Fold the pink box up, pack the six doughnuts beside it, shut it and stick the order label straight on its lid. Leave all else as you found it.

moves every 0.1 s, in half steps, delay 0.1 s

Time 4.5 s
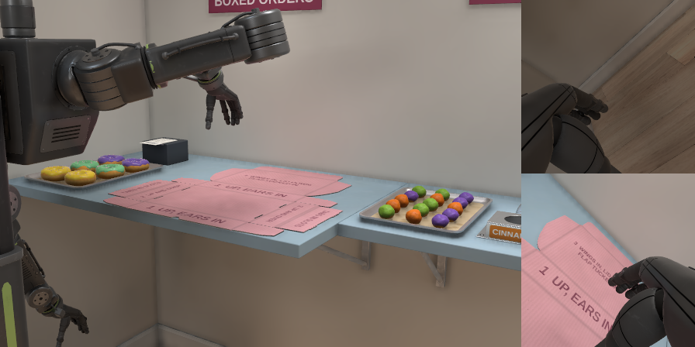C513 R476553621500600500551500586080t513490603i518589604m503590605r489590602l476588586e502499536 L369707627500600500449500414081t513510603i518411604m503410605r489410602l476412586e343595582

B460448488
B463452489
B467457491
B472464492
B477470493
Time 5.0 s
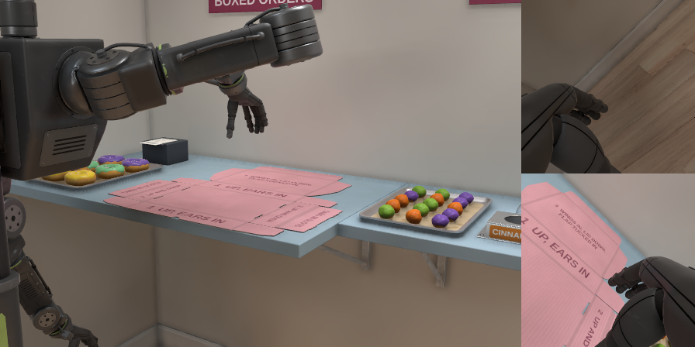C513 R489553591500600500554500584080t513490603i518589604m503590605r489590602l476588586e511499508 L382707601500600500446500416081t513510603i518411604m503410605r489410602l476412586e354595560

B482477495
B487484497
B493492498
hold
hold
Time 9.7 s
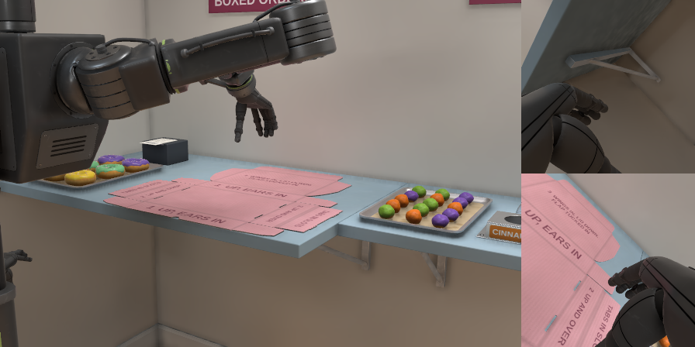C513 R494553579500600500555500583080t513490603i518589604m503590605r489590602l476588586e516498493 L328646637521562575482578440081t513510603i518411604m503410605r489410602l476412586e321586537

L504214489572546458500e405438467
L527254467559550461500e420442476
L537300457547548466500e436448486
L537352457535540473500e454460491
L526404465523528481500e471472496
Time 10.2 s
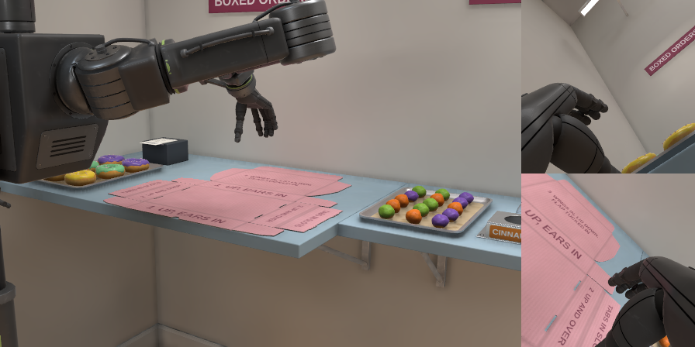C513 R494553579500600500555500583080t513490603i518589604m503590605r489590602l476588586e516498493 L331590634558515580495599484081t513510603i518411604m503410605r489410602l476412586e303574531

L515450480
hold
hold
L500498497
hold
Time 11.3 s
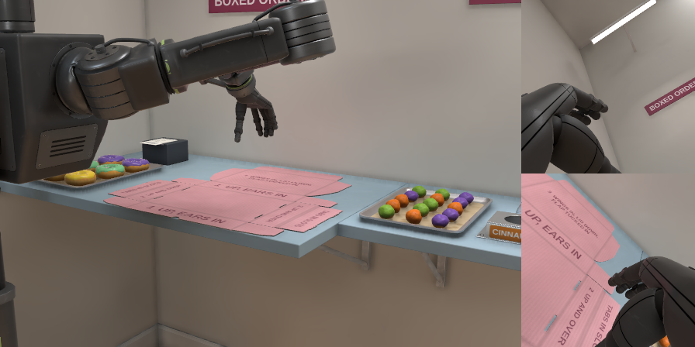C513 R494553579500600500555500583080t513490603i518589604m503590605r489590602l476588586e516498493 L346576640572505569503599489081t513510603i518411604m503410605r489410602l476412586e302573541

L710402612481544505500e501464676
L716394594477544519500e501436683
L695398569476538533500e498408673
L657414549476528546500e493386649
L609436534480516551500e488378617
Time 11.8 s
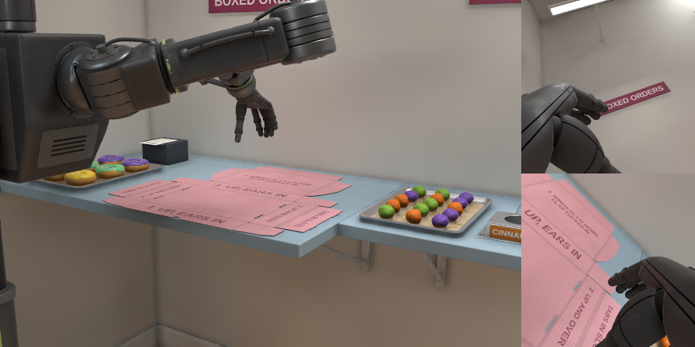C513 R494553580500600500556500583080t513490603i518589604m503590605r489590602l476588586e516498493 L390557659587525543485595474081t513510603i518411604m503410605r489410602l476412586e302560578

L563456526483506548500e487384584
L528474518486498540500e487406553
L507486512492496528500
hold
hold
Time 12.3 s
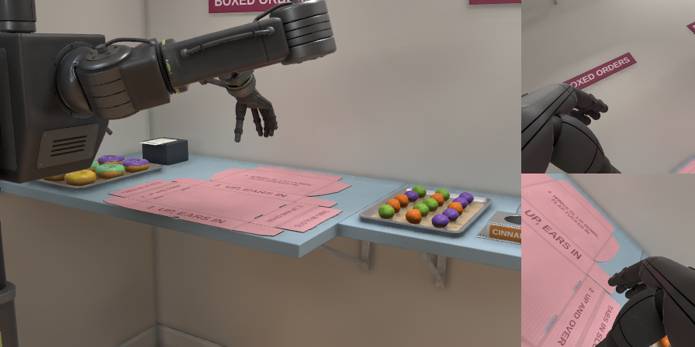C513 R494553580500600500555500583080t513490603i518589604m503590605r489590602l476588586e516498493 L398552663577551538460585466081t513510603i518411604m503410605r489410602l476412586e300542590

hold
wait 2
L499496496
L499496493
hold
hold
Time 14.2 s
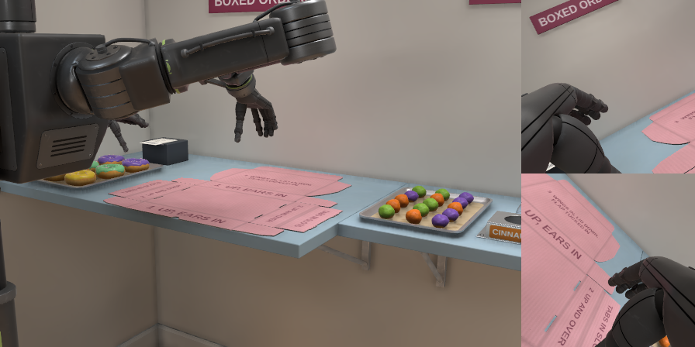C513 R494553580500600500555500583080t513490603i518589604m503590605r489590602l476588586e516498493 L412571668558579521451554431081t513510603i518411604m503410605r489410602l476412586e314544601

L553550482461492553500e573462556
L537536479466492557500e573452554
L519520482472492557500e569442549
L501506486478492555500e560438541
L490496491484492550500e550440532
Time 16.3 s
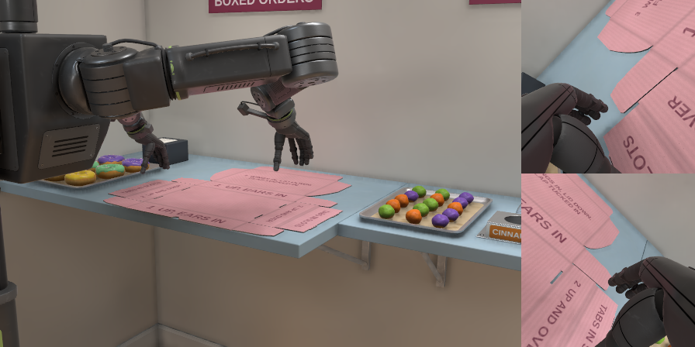C513 R519574588498600498555503583080t513490603i518589604m503590605r489590602l476588586e517509498 L422592673498600497445496417081t513510603i518411604m503410605r489410602l476412586e346532616

R589576532 L500500500
R591576531499500498500
R584570529
R558546520
R529522510
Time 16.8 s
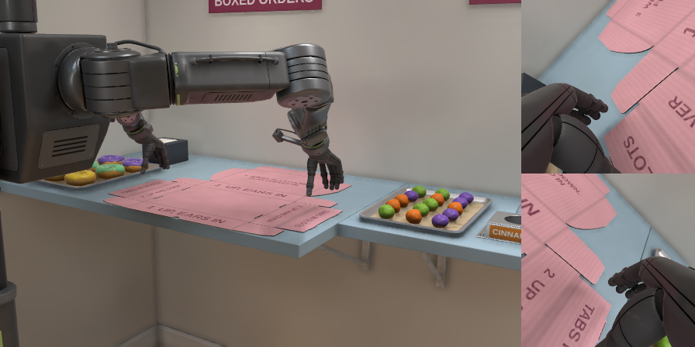C513 R538591595498600496555504583080t513490603i518589604m503590605r489590602l476588586e515519507 L422592673498600497445497417081t513510603i518411604m503410605r489410602l476412586e346532616

hold
hold
hold
hold
hold
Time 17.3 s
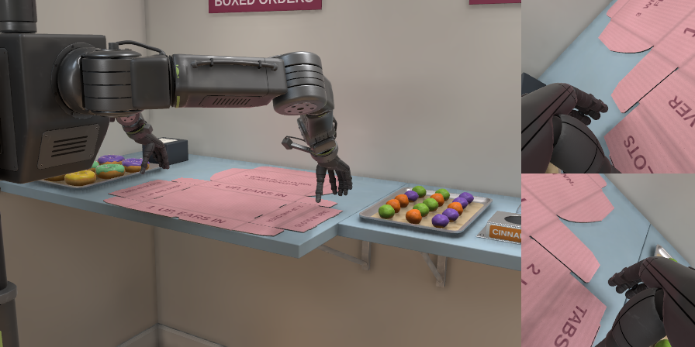C513 R540592596498600497555503583080t513490603i518589604m503590605r489590602l476588586e515519508 L422592673498600497445497417081t513510603i518411604m503410605r489410602l476412586e346532616

R497498497 L499498498
L499498498
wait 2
R503522510e489510527 L503522513
R507546520 L506544523
R504556520 L507556520
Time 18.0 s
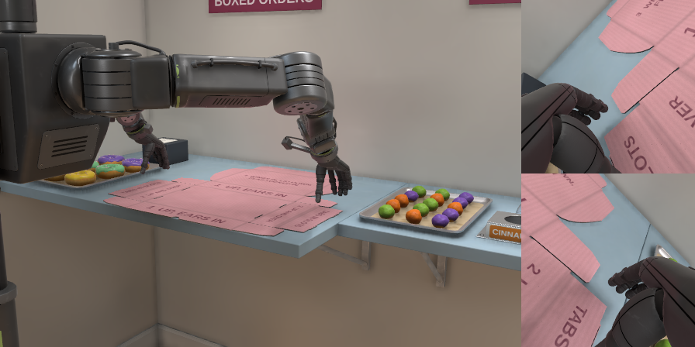C513 R540594596499600497555503583080t513490603i518589604m503590605r489590602l476588586e514521511 L422594674498600497445497417081t513510603i518411604m503410605r489410602l476412586e348534616

R498550507 L502550509
R491530489 L494530492
R484512477 L486514480
R475506464 L478506467
R469504453m500497501 L471504456m500503501e459494498
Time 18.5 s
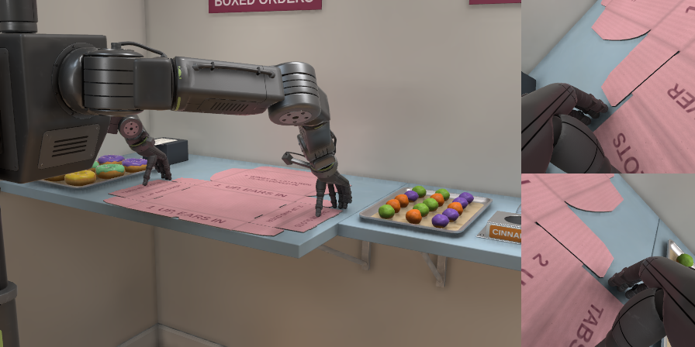C513 R540602597499600498555503583080t513490603i518589604m503592604r489590602l476588586e513524512 L422602676499600498445497417081t513510603i518411604m503408605r489410602l476412586e350537615

R459504438m500496501 L462504438m500504501
R450502422m500494501 L453504425498502501500
R443502410m500494502 L444504414m500506501
R439502408498502504500m500493502e517494423 L440504409
R443504415e512492430 L444504414m500506502
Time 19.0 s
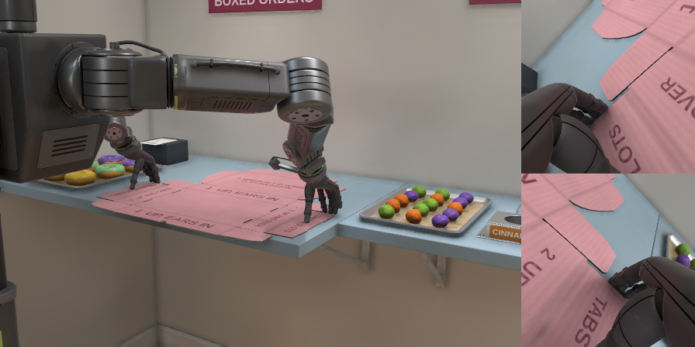C513 R532602584500600498555502583080t513490603i518590604m503592604r489590602l476588586e517522499 L414602663499600499444498417081t513510603i518410604m503407604r489410602l476412586e336535613

R449504423 L450504424i500501501m500505502e442490480
R456504435i500499501m500494501 L458504436m500506502
R463504443 L464504444
R468504452 L468506452
R473504458 L474506459m500506501
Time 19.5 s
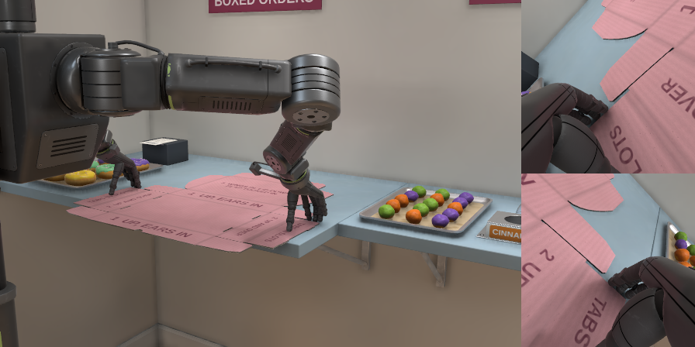C513 R521602568499600499556502583080t513490603i518588604m503590605r489590602l476588586e519521483 L403602648499600499444499417081t513511603i518412605m503409605r489410602l476412586e320533608

R481504471 L483506473
L490506485
R495504494
Rm501494501 Lm501507501
hold
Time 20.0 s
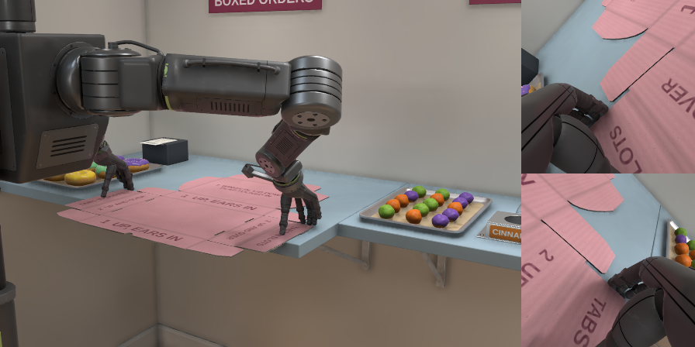C513 R518602564499600498556502583080t513489603i518588605m503590605r489590602l476588586e519521480 L401602644499600499444499417081t513511603i518412605m503410605r489410602l476412586e318533607

R496502498 L496500495t500497501r500503500l500502501
R495484507i500501500 L500480500497502503500t500492501m500510500r500508500l500506503
R492468515498498501500 L504458499498504501500t500489501i500501500m500513500r500512500l500508504
R480466527500490500500i500502499m500497501 L512452477503510497500t500488500m500498500r500512500
R466478534500480500500i500501500m499503500 L518460446508518494500t500492501i500505501m500501500r500504500
R448490538500470500500m499505499 L526476409514524491500t501477500i500514502m500507500r500502500l500503501
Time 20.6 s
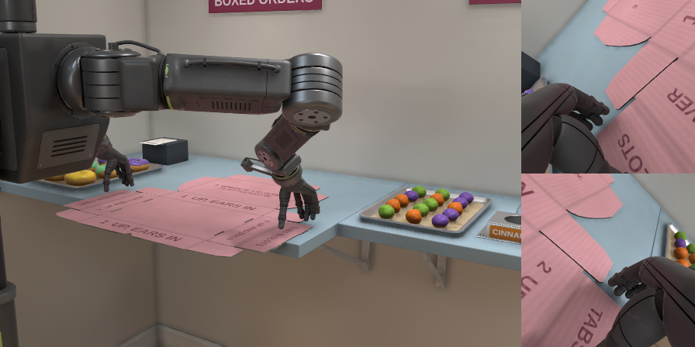C513 R516598567498600498553503585080t513489603i518589604m504585606r489590602l476588586e519519482 L402596642499600499441499419069t513498604i517416606m504418606r490423602l476420590e316531607

R436496542500462500500 L532484385517530489500t500497500i500500499m500507500r500503500l501505502
R431498545503456500500 L535490370518532487500i500501498m500505500r500504500
R428498544503454500500e495492551 L536492368517534486500i500497497m500503500e498516494
R428498542503452500500e495486551 L532494382508534488500
R428498539503452500500 L527494405497536490500t500495500i500496500
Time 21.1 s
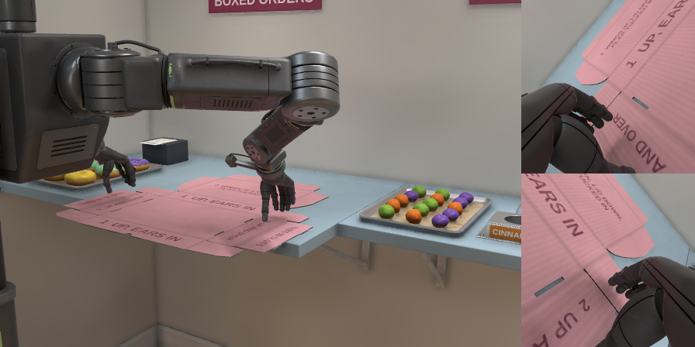C513 R503597577499600498526502596080t513489603i518589604m503589605r489590602l476588586e518518492 L409593618509599511425514435055t513493605i517425606m504426605r490427602l477425592e314534605

R428498539503452500500 L519496429484538493500t501479497i500505501m500506499
R428498539503452500500 L513498447475538492500t500499500i500501500m500501500
R431498539503452500500 L511500457472538492500t500507500i500504499m500499500
R431500536503452500500 L511500463474538488500i500501499
R431498536503452500500e480492561 L511498460483534480500
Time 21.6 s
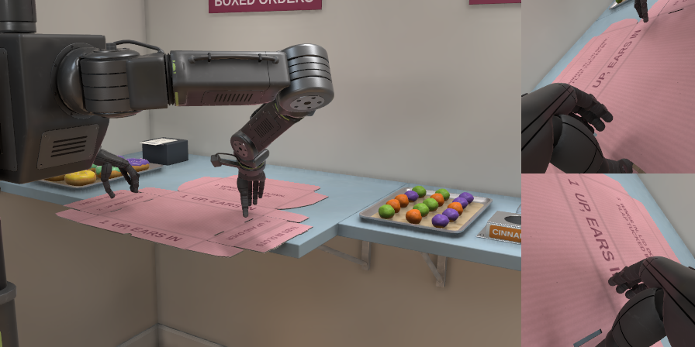C513 R487597586500600499490501599080t513489603i518589604m503589605r489590602l476588586e516515505 L413592603516599495411512456050t513490605i517426606m504428605r490427602l477425592e313532604

R430498535501452502500e479502559 L510498455493530472500
R428498536501454502500e479510556 L509500448506520466500
R428500536503454500500 L509500445516514463500
R428500536503454500500 L508500447519510461500
R432498533503454500500 L506500451520508458500
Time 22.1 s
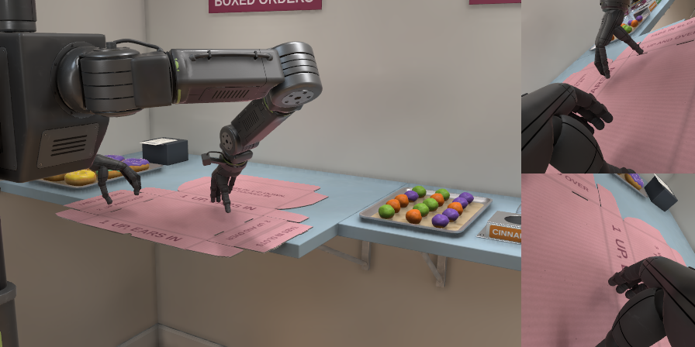C513 R473597595500600500456500590080t513489603i518589604m503589605r489590602l476588586e511516517 L416592593535593491409532473054t513494605i517427605m504427605r490427602l477425592e308536600

R441498529503460500500 L506500454520506458500
R453500521503468500500 L506502454522502458500
R471516511503480500500 L507502455528496461500
R484530506 L506504454530490464500e477592407
R494536499 L508504450534484469500e486590405
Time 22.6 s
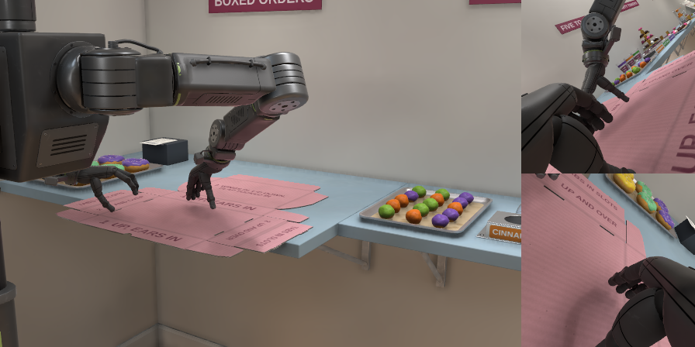C513 R462598600499600501435499576080t513489603i518589604m503589605r489590602l476588586e507522524 L418592584561579504423561483054t513494605i517427605m504427605r490427602l477425592e302552585

R499534498 L510504440535482473500
R500522497500500500500 L515506425533484480500
L518508412531490487500
L520512408526502497500
L518512415521510503500
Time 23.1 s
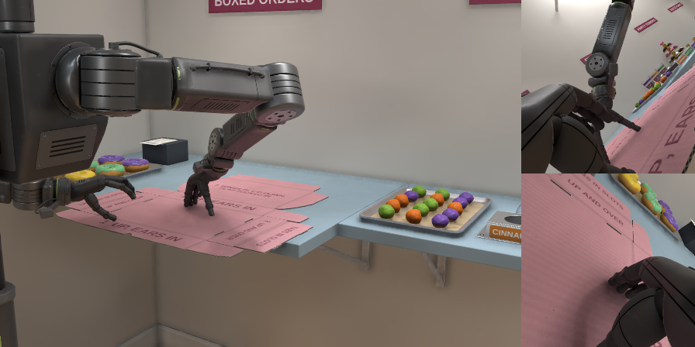C513 R461602601499600503435497576080t512489603i518589604m503589604r489590602l476588586e507525524 L421593571571565527435575491054t513494605i517427605m504427605r490427602l477425592e302566569

R500516497m501501502 L514508442
Rt501502501 L507504471
L502500493501504502500
L500500500
hold
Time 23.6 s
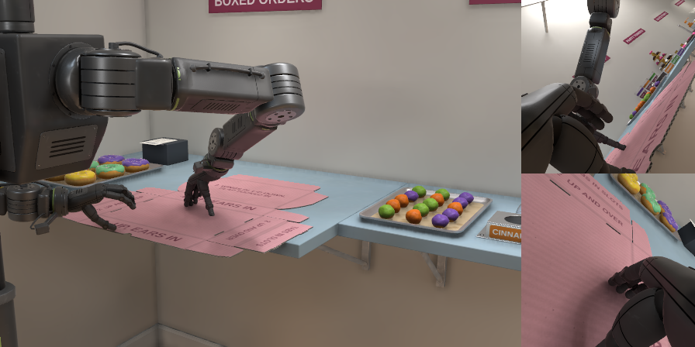C513 R461602601499600503435497576080t512489603i518589604m503589605r489590602l476588586e507525524 L423594560571563530433575501054t513494605i517427605m504427605r490427602l477425592e304571563

L500502500498500501500
R500520497t501502501m501502502 L498506488496498508500
R500522497 L498514478496496517500
R500524497t501503501 L501526479497498521500
L505536488497498521500
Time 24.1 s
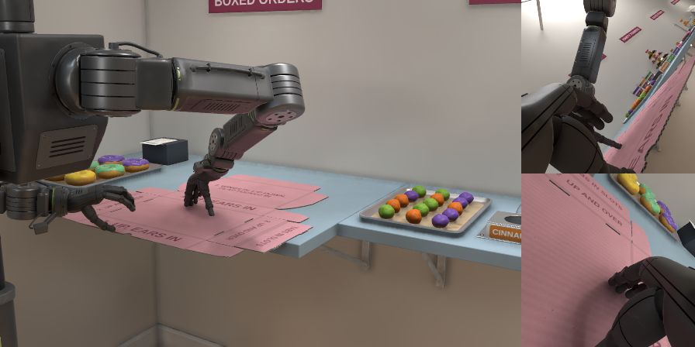C513 R461602601498600504435496576080t513489603i518589604m504589605r489590602l476588586e507525524 L423595558569567529430572500054t513494605i517427605m504427605r490427602l477425592e304571563

L511540504495500519500
L514538514495500519500
Rm500503501 L519526526
Rt501504501 L520508530
L516480528501500494500
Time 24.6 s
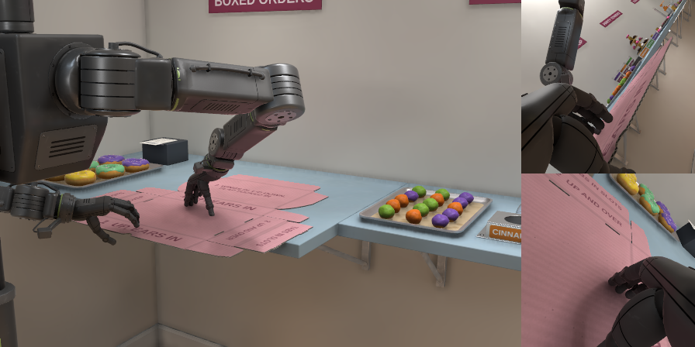C513 R461602601498600504435496576080t513488603i518589604m504589606r489590602l476588586e507525524 L425603558558577528421561498054t513494605i517427605m504427605r490427602l477425592e310574567

Rm500503500 L511454522502502483500
L511440522503504472500
L516438528502508467500e491494492
Rt501505502m500504501 L521444537498512476500t497496500e502488522
L526450544491518486500t493492500e512478558
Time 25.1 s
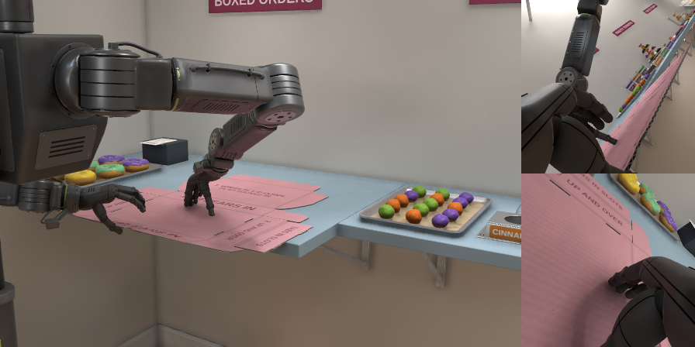C513 R461602601499600504435496576080t512488603i518589604m503589605r489590602l476588586e507525524 L428595562568568527429570500060t518500604i517427605m504427605r490427602l477425592e309574567

Rt503505502 L526462544483524496500t492490500e517466582
Rt507504502m503499501 L524472535477530501500t490489500
Rt508504502m503497501 L520480527475530510500t490489500
Rt509503501m504496501 L516486523475528520500t490489500
Rt510503501m504495501 L515488521480522532500t491489500
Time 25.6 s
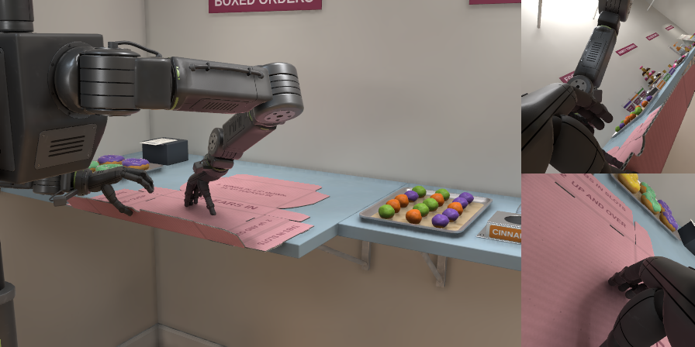C513 R461602601499600503435497576080t508490603i518589604m501594605r489590602l476588586e506525524 L432587568573568507432573502058t516498604i517427605m504427605r490427602l477425592e312566582

Rt511503502m504494502 L512492521482516538500t491489500
Rt511504502m504494502 L513492518486514543500t492489500
Rt511505502m503493502 L511494517487512544500
Rt511504501m503492502 L511494517489512546500t493491499
Rt512504501 L513496518489510546500
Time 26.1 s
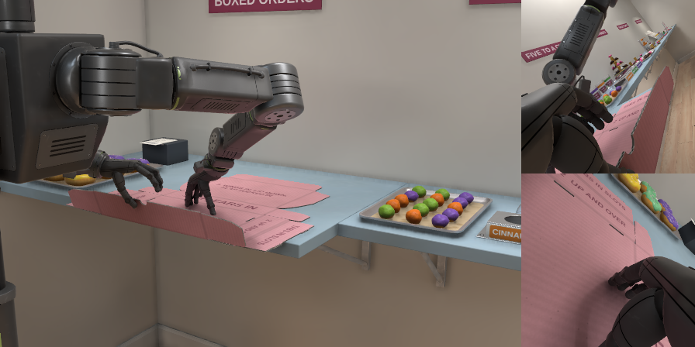C513 R462602602499600503435497576080t510489603i518589604m503594604r489590602l476588586e506525524 L434586571553584488416554503053t512493605i517427605m504427605r490427602l477425592e324547605

Rm503491503 L514498520491506546500t494493499
Rt512505502m503490503 L515498518496500545500t494495499
Rt512506502m503489503 L514500517508488538500
Rt512507502m503488503 L513500515520478527500t494497499e557478515
L512504514528470515500e546512506
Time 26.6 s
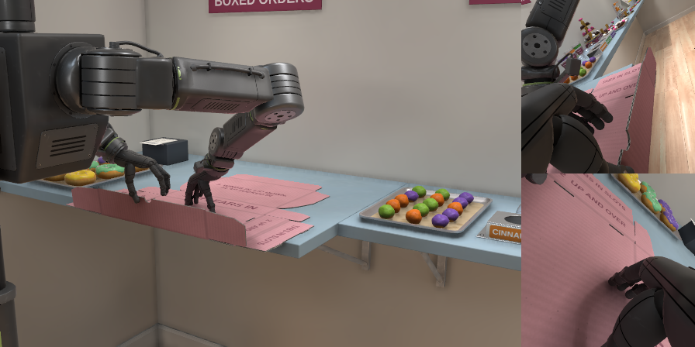C513 R462602602499600503435497576080t511489603i518589604m503594604r489590602l476588586e506525524 L436586574524595482403525502051t512491605i517427605m504427605r490427602l477425592e339529616

Rt512508502m503487503 L514504517530466509500t494498499
Rm503486503 L518508522525470505500t494498499
Rt512508502m502485503 L521516529518476509500t494498499
Rt512508502m502484503 L527528535506486516500
L528538539495492522500t495497499
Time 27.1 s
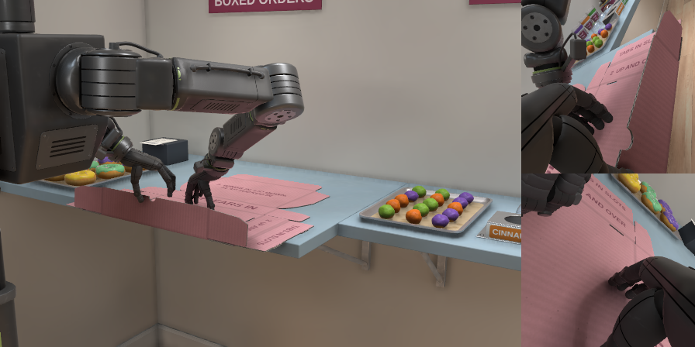C513 R462602602499600503435497576080t512489603i518589604m503594604r489590602l476588586e506525524 L439588578517598504403518485054t512493604i517427605m504427605r490427602l477425592e349533616

Rt512507501m503483503 L523532531493498516500t495497500
Rm503482503
Rt512507501 Lt496496500
Rt511506501m502481503
Rt510505501m502480503 Lt497495500
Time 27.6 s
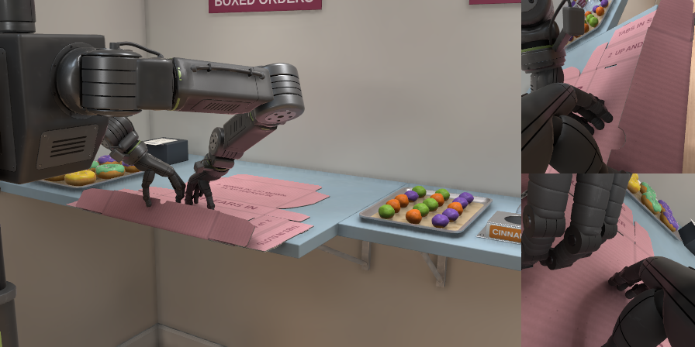C513 R462602602499600503435497576080t514489603i518589604m504593605r489590602l476588586e506525524 L443592583507600501402507481055t511495604i517427605m504427605r490427602l477425592e354531617

Rt510503500
Rt509503500m502482502 Lt498495500
hold
Lt499495500
Rt507503500m501489502 L501504504
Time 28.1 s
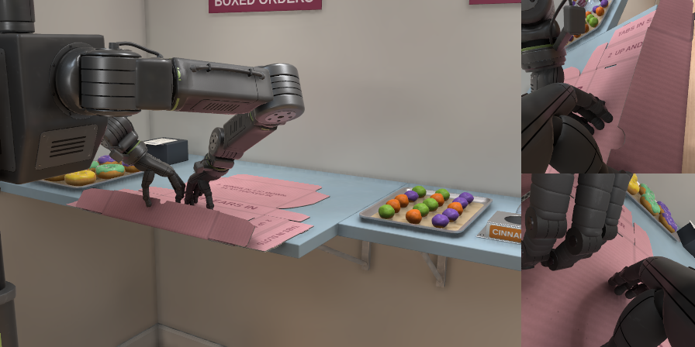C513 R462601602499600504435496576080t516489603i518589604m504585605r489590602l476588586e507525524 L442592583507600501402507481055t511494604i517427605m504427605r490427602l477425592e354531617

Rt505504500m501491502 Lt499495501
Rt501504501m501492503 Lt499495501
Rt498504501m501493503
Rt499504501m501494503 L502506506t499495500
R501526492t497504501m501495503 L504506515t500495500
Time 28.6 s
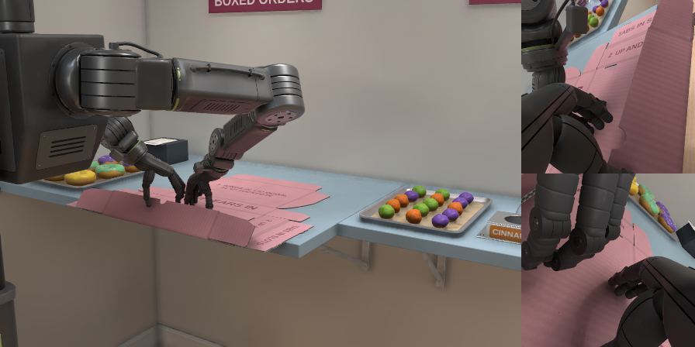C513 R461602601498600505435495576080t517490602i518589604m504585605r489590602l476588586e507525524 L443592583507600501402507481055t512494605i517427605m504427605r490427602l477425592e354531617

R499528493t500503501m501495503 L505504519500502500500
Rm501496503
Rm501497502 L503504510t497493499
R501528494m502498502 Lt495493499
Rt500503500m502499502 Lt494492499
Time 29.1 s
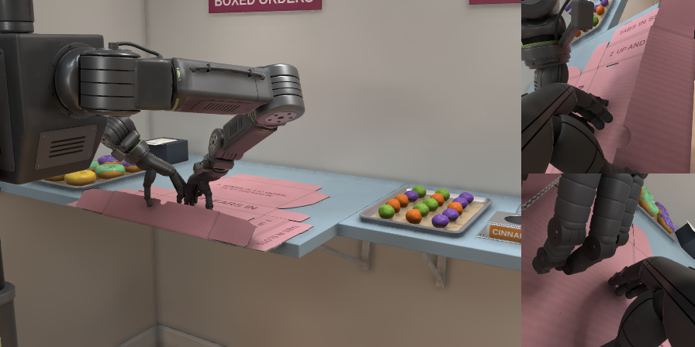C513 R461602601498600505435495576080t516490602i518589604m503585606r489590602l476588586e507525523 L443592584507600501402507482056t516496605i517427605m504427605r490427602l477425592e354530617

Rt497503500m502500502
Rt500503501m502501502 Lt493491500
Rt500503501m502501502
Rt500503501m502502502 Lt493491500
Rt497503501 Lt493491499
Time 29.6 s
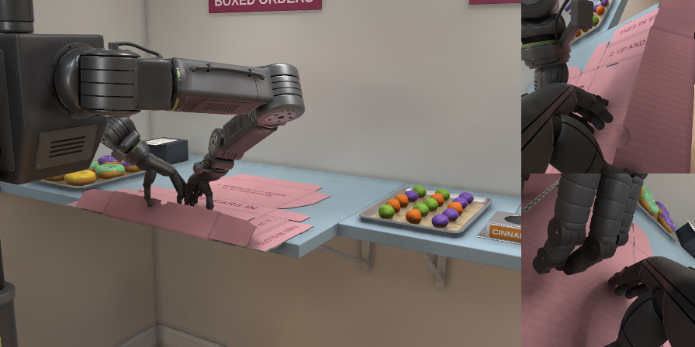C513 R461602601498600505435495576080t516491602i518589604m503586606r489590602l476588586e507525524 L443592584507600501402507482055t515495605i517427605m504427605r490427602l477425592e354530617

Rt501502501m502503502 Lt493492499i500499500m500499500r500499500l500499500
R499526496m502504501 L486492496502502493500t492494499i500497500m500497500r500497500l500497499
R499524496 L461476481503504487500
R499522496t500502500m502505501 L436476473497508487500t493496500e422496494
Rt496502500m502505501 L423490476489512493500t495499500e413486492
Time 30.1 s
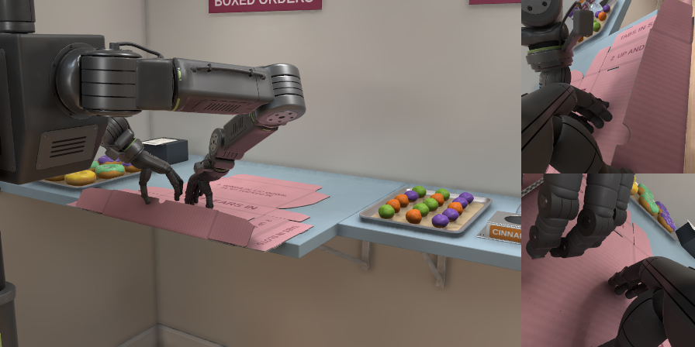C513 R462601601498600504435496576080t516492603i518589604m504587606r489590602l476588586e507525524 L440590582511599502402511483054t510491604i517425605m504425605r490424602l477423591e351531617

Rt500501500m501506500 L413510489480518498500t497501500e402476485
Rt499501500 L406522500473522499500t499503500
R497522497m501506500 L395526517476518494500t500503500
Rt497502501m501507500 L385524533485508489500t502504500
Rt498502501 L379522548497498487500t504504500
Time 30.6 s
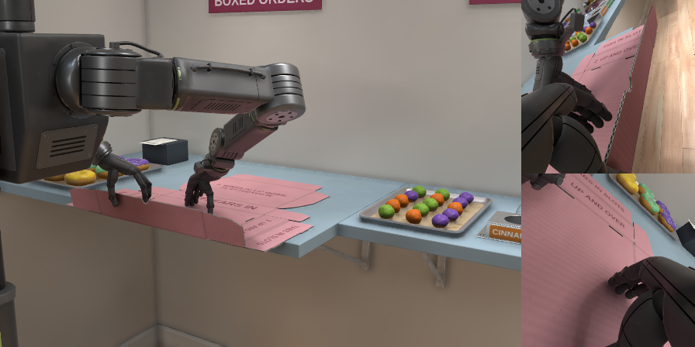C513 R462602601498600504435496576080t516492602i518589604m504587606r489590602l476588586e507525524 L418593582515598486401514494057t508494604i517425605m504424605r490424602l477422591e323526611

Rt497502501m501508500 L379518561505492491500t504503500
Rt498502501 L386514569512486498500t503502500
Rt501501501m501508500 L395512574518480506500
Rt501501500 L428506573520482512500
Rm501508499 L468500571519490513500
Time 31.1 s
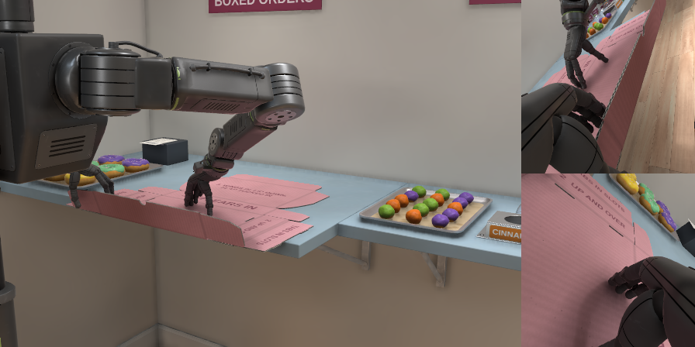C513 R461602601499600504435496576080t515492603i518589604m504591606r489590602l476588586e507525524 L395595597518598496403517485060t512497604i517425605m504424605r490424602l477422591e299522594

Rt499502500 L516488570513504513500e522498521
Rt502502501m501504500 L552478569508516506500e552492550
Rm501502500 L577472555503522503500e571488563
Rt501502501m501500501 L592470535502520499500e581484566
Rm500500501 L600476511500514500500
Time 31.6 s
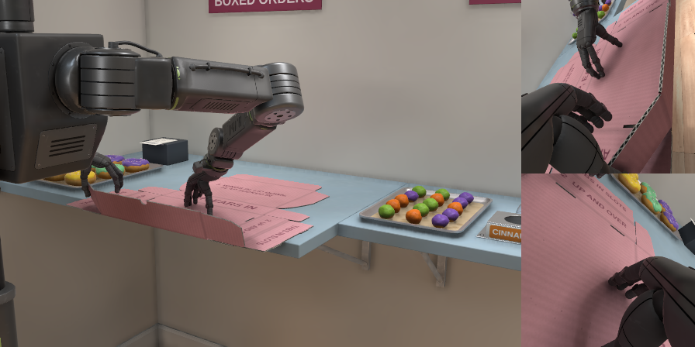C513 R461602601499600503435497576080t516491602i518589604m504594605r489590602l476588586e506525524 L404591610513599501401513495061t513498604i517425605m504424605r490424602l477422591e309519603

Rt500502500m500499501 L603482487501508502500
Rm499498501 L597492464499502506500
Rm499497501 L586500444501496507500t500498501
Rt497503501m499496502 L563504448499494506500
Rt501503501 L536504468
